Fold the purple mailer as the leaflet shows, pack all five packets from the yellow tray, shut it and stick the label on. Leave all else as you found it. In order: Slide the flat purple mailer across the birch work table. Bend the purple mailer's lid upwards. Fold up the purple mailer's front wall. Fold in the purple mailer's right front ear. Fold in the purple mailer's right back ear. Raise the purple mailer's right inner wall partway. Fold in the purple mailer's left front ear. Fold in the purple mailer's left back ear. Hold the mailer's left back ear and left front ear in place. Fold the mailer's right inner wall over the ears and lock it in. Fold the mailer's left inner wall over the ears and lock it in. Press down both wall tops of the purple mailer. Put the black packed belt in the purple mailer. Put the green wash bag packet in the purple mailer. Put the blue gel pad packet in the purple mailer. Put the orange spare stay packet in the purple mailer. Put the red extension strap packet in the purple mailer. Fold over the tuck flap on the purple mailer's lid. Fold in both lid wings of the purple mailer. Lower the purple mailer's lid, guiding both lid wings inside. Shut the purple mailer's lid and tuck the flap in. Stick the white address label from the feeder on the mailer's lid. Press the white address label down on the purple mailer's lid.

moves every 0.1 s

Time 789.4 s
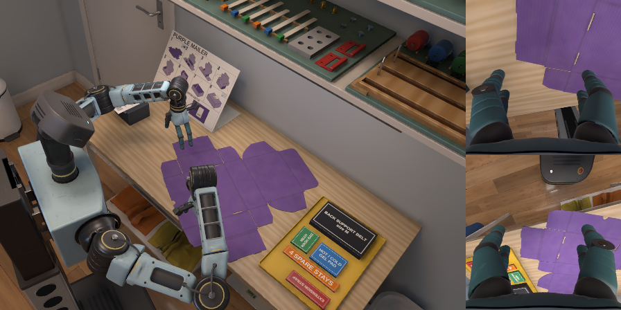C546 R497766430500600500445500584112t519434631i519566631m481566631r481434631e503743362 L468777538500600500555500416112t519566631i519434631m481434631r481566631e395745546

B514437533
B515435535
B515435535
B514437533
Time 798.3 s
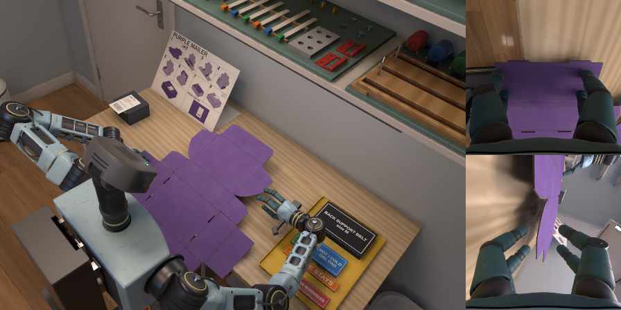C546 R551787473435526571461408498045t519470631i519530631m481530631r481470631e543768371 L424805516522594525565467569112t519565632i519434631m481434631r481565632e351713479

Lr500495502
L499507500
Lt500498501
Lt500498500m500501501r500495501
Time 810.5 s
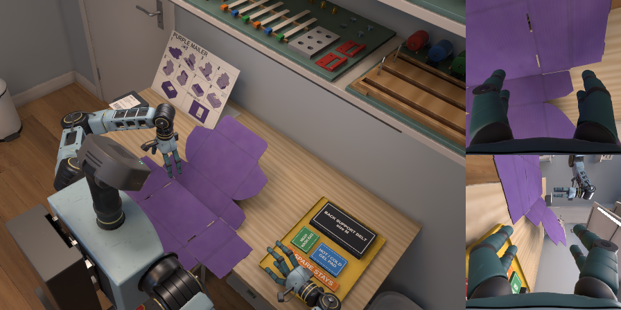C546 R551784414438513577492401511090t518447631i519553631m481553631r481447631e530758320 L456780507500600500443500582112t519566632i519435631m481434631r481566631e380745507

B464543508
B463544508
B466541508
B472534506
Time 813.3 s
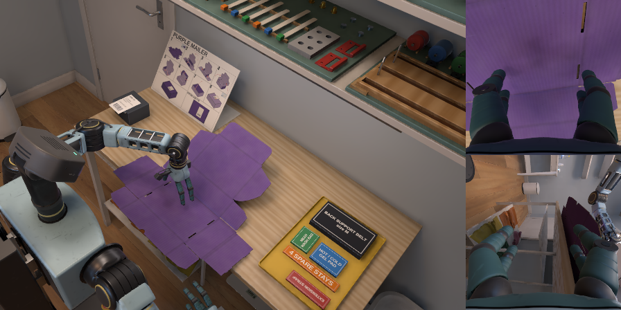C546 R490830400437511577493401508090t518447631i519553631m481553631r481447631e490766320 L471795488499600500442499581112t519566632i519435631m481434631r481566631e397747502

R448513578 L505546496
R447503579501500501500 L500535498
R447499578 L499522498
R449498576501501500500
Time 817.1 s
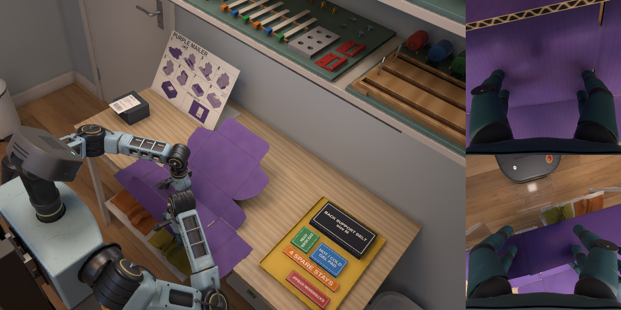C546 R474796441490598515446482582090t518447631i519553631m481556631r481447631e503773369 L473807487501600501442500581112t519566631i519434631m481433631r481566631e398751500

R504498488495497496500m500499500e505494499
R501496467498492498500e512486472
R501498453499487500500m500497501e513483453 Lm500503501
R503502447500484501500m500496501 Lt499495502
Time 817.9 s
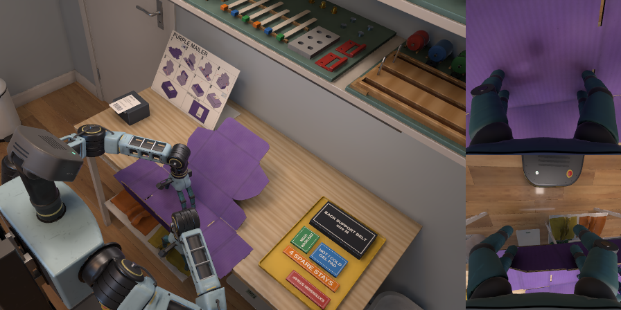C546 R479798421490599510426486565090t518447631i519553631m481553631r481447631e507763345 L473807487500600500441500581112t518566631i519434631m481433631r481566631e398751500

R512513469502483503500
Rm500501500
R503503492
Lt500495503
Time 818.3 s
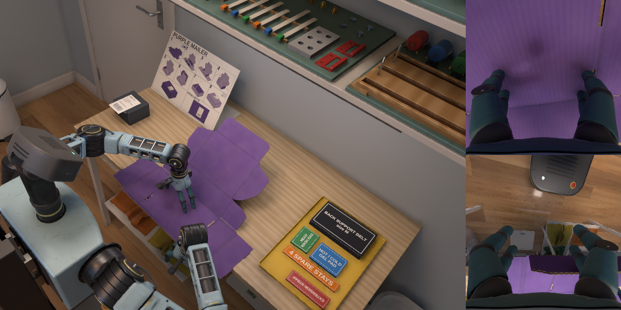C546 R483802413486598510417482553090t518447631i519553631m481552631r481447631e506756333 L473807487501600500441500581112t518566631i519434631m481434631r481566631e397751500

hold
hold
Lt500494502
Lr500496502
R500500501 Lt500494501
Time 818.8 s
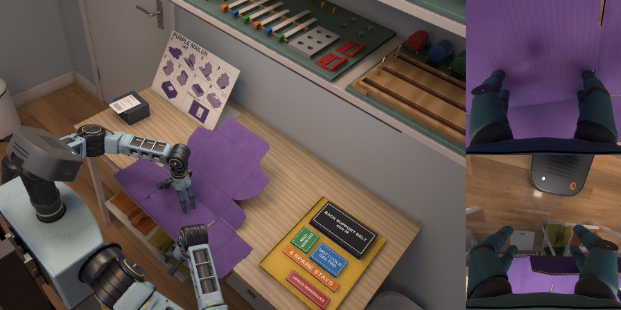C546 R483802413485598510417482553090t518447631i519553631m481553631r481447631e506755333 L473807487500600500442500581112t519566632i519434631m481434631r481566631e398751500

Lt500494501
hold
R500500501
Lt500494502
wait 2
R511501496499493499500
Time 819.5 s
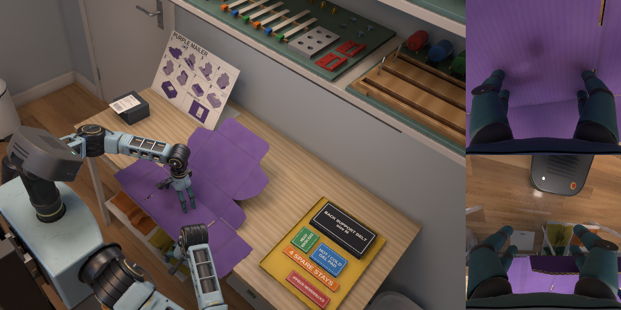C546 R483802413486598510417483553090t518447631i519553631m481553631r481447631e506756333 L473807487501600500442500581112t519566631i519434631m481434631r481566631e397751500

R521502491498486498500 Lm500504501
R532502490498483497500
R536501493498485496500
R538498504497494495500 Lr500495501
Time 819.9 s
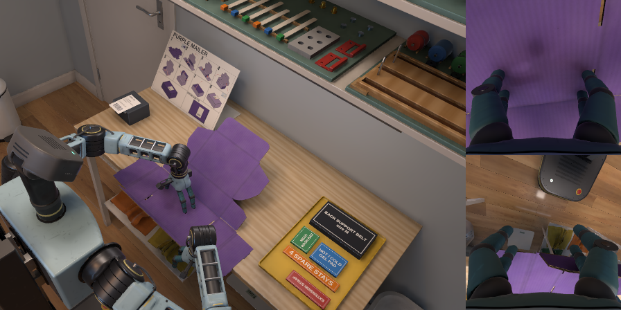C546 R489802411486599507411485542090t518447631i519553631m481553631r481447631e506753332 L473807487501600501442500581112t519566631i519434631m481434631r481566631e397751500

R537496516497503494500
R530494528497512494500
R521494536497518494500
R511495543496521494500 Li500502501
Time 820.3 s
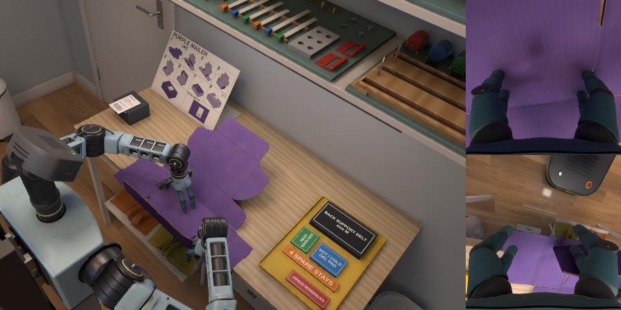C546 R501801417493600504412492547090t518447631i519553631m481553631r481447631e508757340 L473807487501600500442500581112t519566631i519434631m481434631r481566631e397751500

R502496549497522495500e507520558 Lm500504502r500495502
R496498553497520496500e507513560 Lt499494503
R492501553498517497500e504509559
R482504548499512498500
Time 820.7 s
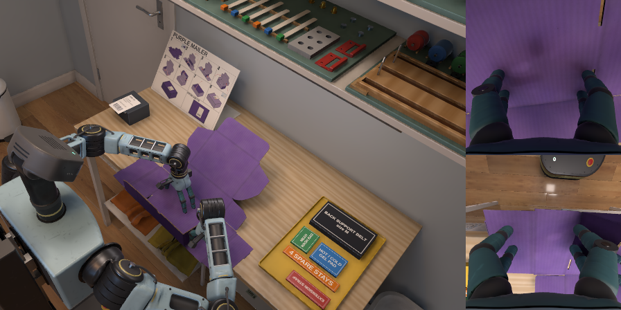C546 R501800430497600502423497564090t518447631i519553631m481553631r481447631e509763358 L473807487500600500442500581112t519566631i519434631m481434631r481566631e397752500

R472506540 Lm500505502
R460508525 Lr500496503
R455509511 Lt500494502
R464507502i500503499
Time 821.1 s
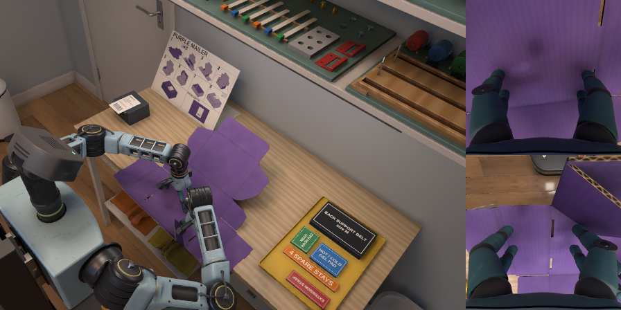C546 R490803442499600501429499570088t518447631i519551632m481553631r481447631e507767369 L473807487500600500442500581112t518566631i519434631m481434631r481566631e398752500

R480502501 Li500502501r500495502
R503489506502500502500i500503499
R521475512503500503500e511480505 Lr500495501
R532461514504500504500e518467503
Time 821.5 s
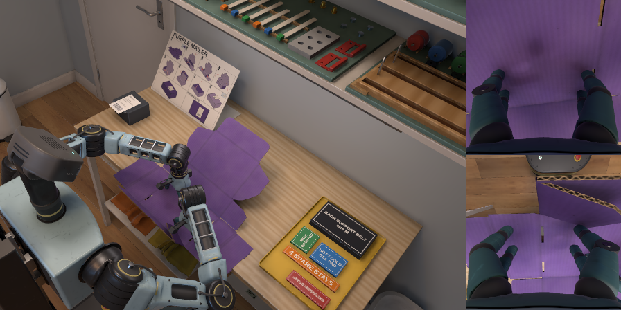C546 R486802442498600502429497570091t518447631i519553631m481553631r481447631e507766371 L473807487501600501442500581112t519566631i519434631m481434631r481566632e398752500

R535452511505500505500e520460499
R536448504506500505500i500499500e519458492
R537449497506502505500e516462485 Lt500495501
R542464486506505505500
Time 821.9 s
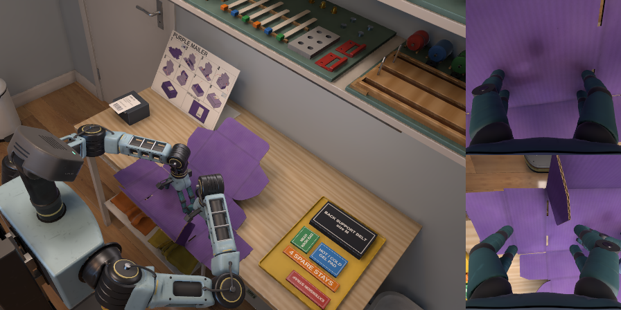C546 R498786446492599508429489570091t518447631i519554631m481553631r481447631e513754370 L473807487500600501442500581112t519566631i519434631m481434631r481566631e398751500

R547481476505508504500
R551496469504510503500 Li500503501
R553505465503512503500
R554508465503512502500
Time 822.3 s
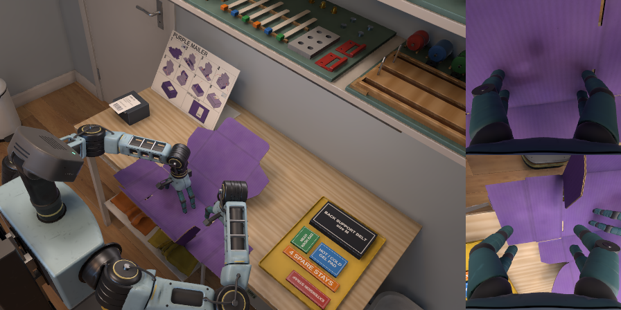C546 R514782438489598514437482575090t518447631i519553631m481553631r481447631e515749358 L473807487501600500442500581112t519566631i519434631m481434631r481566631e397752500

R552509466503512502500 Lt500495502
R538506475502509501500
R522504485
hold
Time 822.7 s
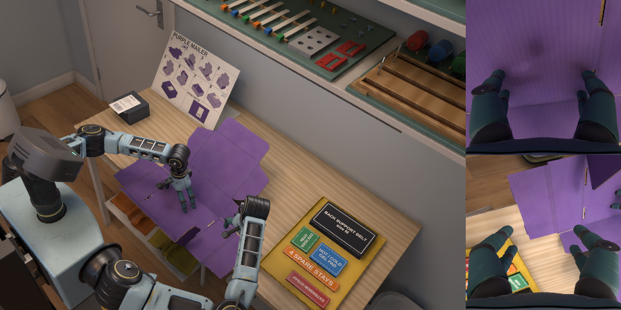C546 R527784430488598518445479581090t518447631i519553631m481553631r481447631e514748349 L473807487501600500442500581112t519566631i519434631m481434631r481566631e397752500

hold
R501500500 Lt500495503
hold
R502501502
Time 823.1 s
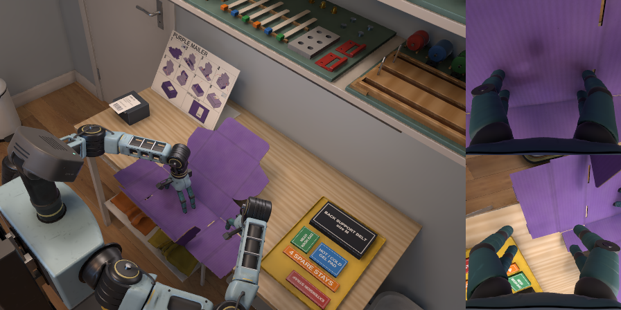C546 R528784430489598518446479581090t518447631i519553631m481553631r481447631e514748349 L473807487501600500442500581112t519567631i519434631m481434631r481566631e397752500

R516507513500504500500
R532514524500508500500 Lt499494502m500505501
R545519534500512500500
R550522539500513499500
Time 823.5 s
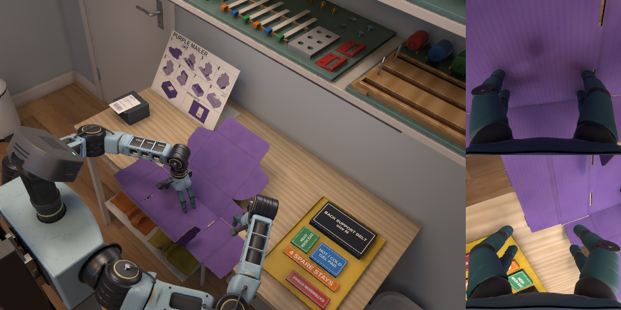C546 R535787435489598518451479585090t518447631i519553631m481553631r481447631e515749356 L473807487500600501442500581112t518566631i519434631m481434631r481566631e398752500

R546524542499513499500
R537527545498511498500 Lm500504502
R521528548497508497500
R504529547495505496500 Lt500494501i500502501
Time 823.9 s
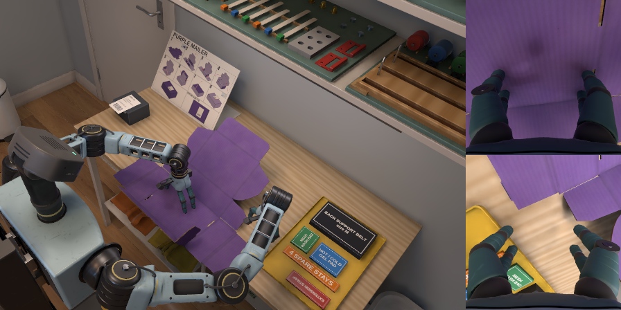C546 R547795449491598518462480590090t518447631i519553631m481553631r481447631e514750374 L473807487500600500442500581112t518566631i519434631m481434631r481566631e398752500

R490526537495502496500
R481521521495499496500
R475514497495497496500
R470507477495494497500
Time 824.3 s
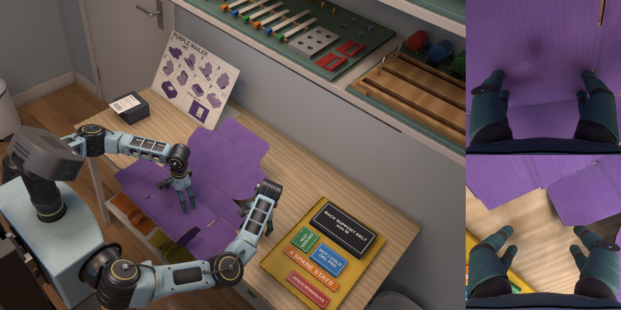C546 R544802458494599513462486591090t518447631i519553631m481553631r481447631e511752383 L473807487501600500442500581112t518566631i519434631m481434631r481566631e397752500

R465496470495488497500
R458489474494482498500i500499501
R451486487493477497500i500498501 Lt500495502
R448486499493475496500i500499501 Lr500494502
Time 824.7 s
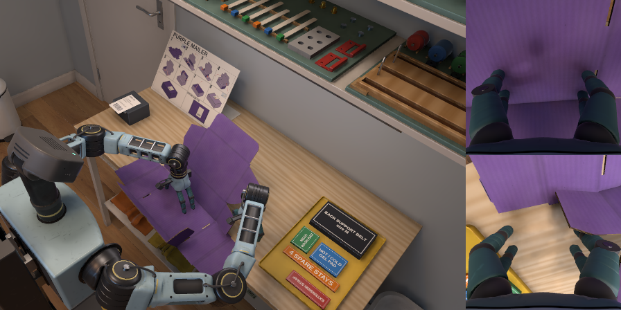C546 R532799449497600507449492586090t518447631i519553631m481553631r481447631e513753372 L473807487501600500443500582112t518566631i519434631m481434631r481567631e397752500

R446487506494476497500 Lt500495503
R445492511496479498500i500501501
R446500520497484499500 Lr500493503
R449506531 Lr500495502
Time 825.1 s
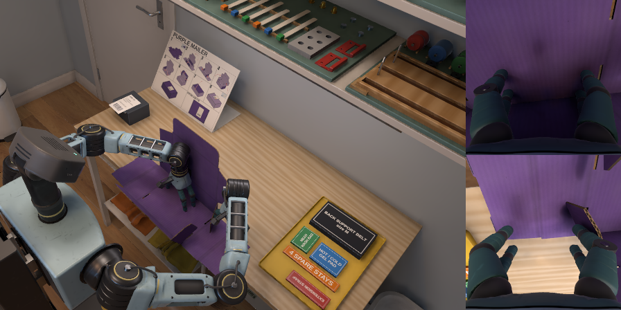C546 R518797449497600504432494573089t518447631i519552632m481553631r481447631e513754372 L474806487502600499441502581110t519564632i519438633m481441633r481564632e396752501

R462514542i500502500 Li500497499m500496499r500497501
R480521543i500502499 Lt500496501i500497499m500495499
R492519533i500501499m500504499 Li500497500m500496499r500498501
R496510517i500500499 Li500498500m500496499r500499500
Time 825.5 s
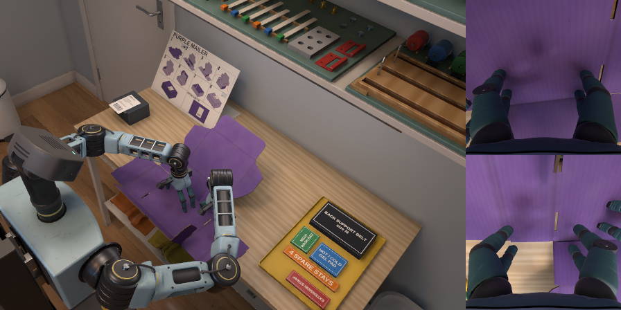C546 R508801460498600501428498570090t518447631i519553632m481550632r481447631e509756385 L473806487501600501442500581112t518564632i519435632m481438632r481562632e397751500

R490493495502500501500m500504499 Lt501499500i500498500m500496499r500501500
R483478476503500502500 Li500498499m500495498
R482465463504500504500m500503500 Lt501500500m500495498r500502500
R487457458504500505500m500502500 Lt500501500m500494498r500503500
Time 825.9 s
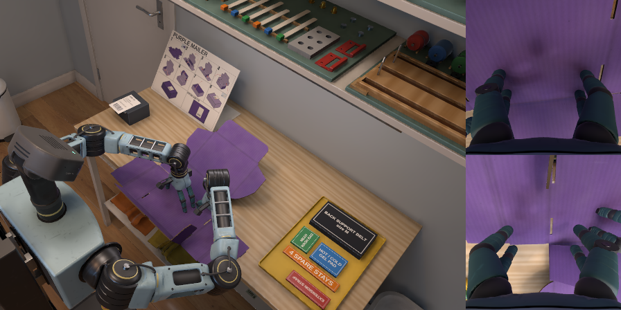C546 R504797458497600504428495570090t518447631i519553631m481554631r481447631e510756380 L473806487501600501442500581112t519564632i519435632m481437632r481563632e397751500

R496451458505500505500m500501500 Lr500503499
R505449458505500506500m500499500e512478456 Lt500501500m500494498r500503499
R512455454507500508500m500498500e510474446 L498510499499500501500i500496498m500496498
R517463448509500511500 Lr500503499
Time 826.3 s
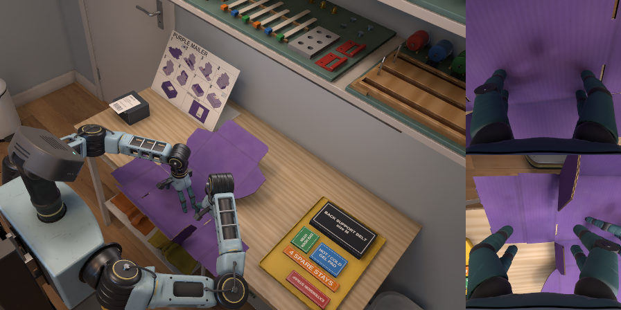C546 R504783445491599510429487569090t518447631i519553631m481554631r481447631e515750366 L473807487501600500442500581112t518565632i519436632m481432631r481564632e398752500

R520473442512500513500
R521481441513500514500 Lm500500499r500503498
R516488455510500510500 L497509500t501500499i500494497m500502500
R509493473 Lm500503501
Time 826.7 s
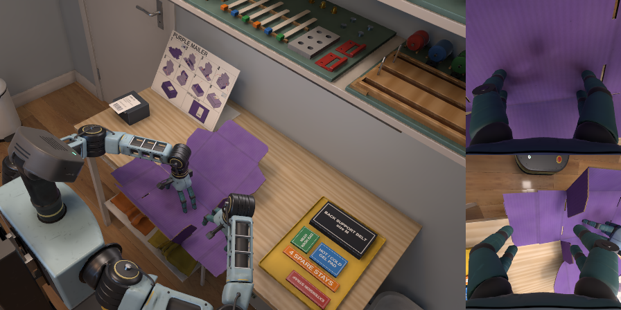C546 R511776428478595522432469566090t518447631i519553631m481553631r481447631e514744343 L474807487500600500442500582112t519566631i519436632m481431630r481565631e398752500

Lr500503499
Li500494498m500503502
Lt500500501
Lm500504502
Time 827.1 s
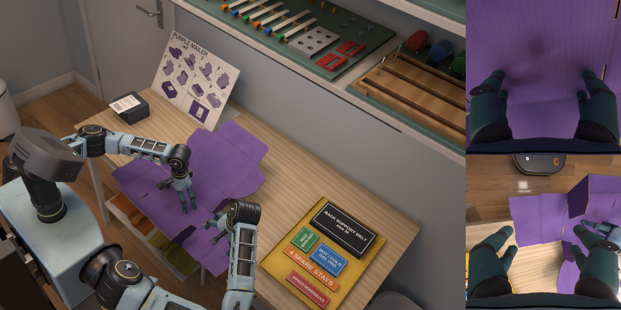C546 R512775425476594524433466566090t518447631i519553631m481553631r481447631e513743339 L474807487500600500442500582112t519566630i519434630m481431630r481566631e398752500

R499501498501500502500
R496507487509500510500 Lm500505502
R491513473519499519500
R486520462527500526500 Lt500499501i500498500m500505502
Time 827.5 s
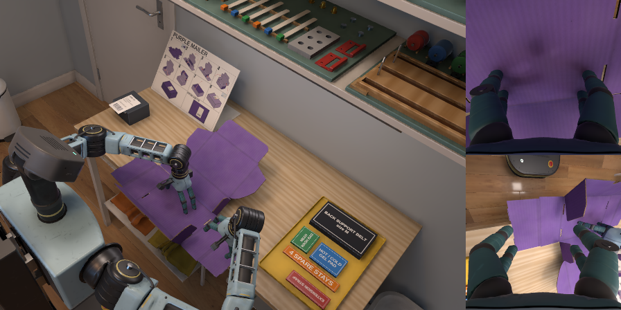C546 R511777422468590530436456562090t518447631i519553631m481553631r481447631e510741333 L474807487500600500442500582112t519567631i519431630m481432630r481567631e398752500

R483524457531502528500 Li500499500
R479531455532505529500 Lt500498501m500506502
R477539455532508528500 Li500501500r500501500
R475550455532511526500 Lm500506502
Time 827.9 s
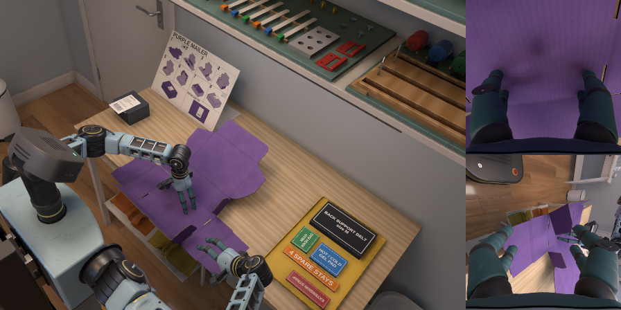C546 R505784411445565552453424546090t518447631i519553631m481553631r481447631e500726316 L474807487500600500442500582112t518567631i519431630m481433631r481567631e398752500

R475560458530512524500
R480571467523512518500
R486580479515511511500 Lt501497501i500502501m500507503
R493584492507510505500 Lt501497500r500501500
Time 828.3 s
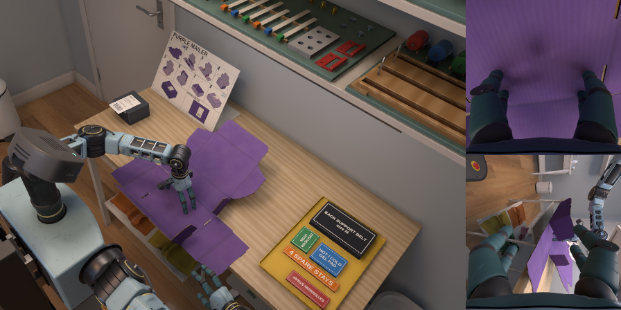C546 R498804398440528575482404522090t518447631i519553631m481553631r481447631e500732316 L474807486500600501442500582112t518567631i519432630m481433631r481567631e398752500

R500583505502509502500 Lr500499500
R513566526500507500500 Li500503502
R524545544e510551535 Lt500497501
R524524542 Lm500508502
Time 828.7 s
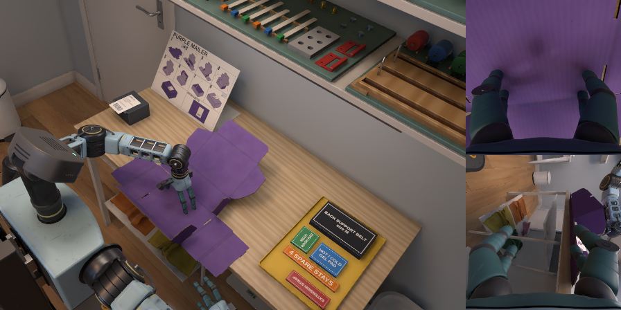C546 R500827403445524580486403520090t518447631i519553631m481553631r481447631e503750324 L474807487501600500442500582112t519566630i519432631m481432631r481567631e398752500

Lt500497502i500504502m500508503
Li500505502m500509503
hold
Li500506501r500499501
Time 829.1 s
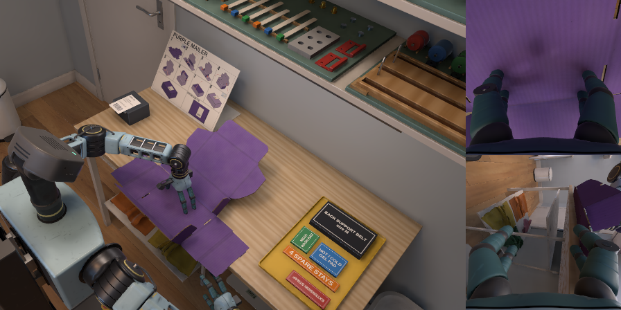C546 R504829410446525580486403521090t518447631i519553631m481553631r481447631e504755329 L474807487501600500442500582112t519567631i519432631m481433631r481567631e398751500

hold
Lt501496502i500506501m500509503
hold
Li500506502r500498501
R499499502 Lt500495502
Lm500509503
Li500506503r500497501
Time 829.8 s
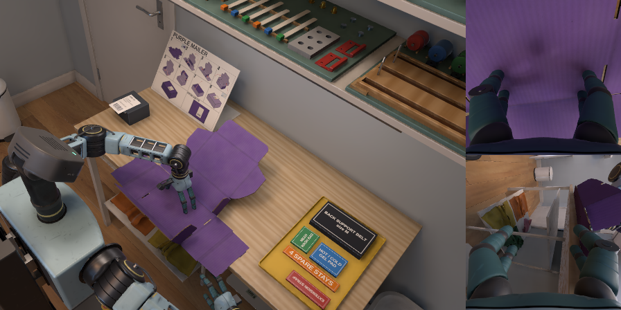C546 R504829410446526580486403521090t518447631i519553631m481553631r481447631e504755329 L474807486500600501442500582112t519567631i519433630m481433631r481567631e398751500

hold
Lt500494501
Li500507503
Lr500497501
R499490500 Lt501495502m500510503
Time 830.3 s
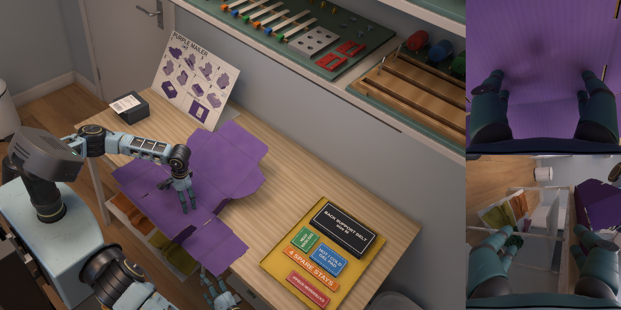C546 R504829410446526580486403521090t518447631i519553631m481553631r481447631e504755329 L474807487501600500442500582112t518566630i519433631m481433631r481567631e398751500

R500473499 Li500508503
R500456501500499500500
R498446503499496499500
R495444507498492499500 Li500508503
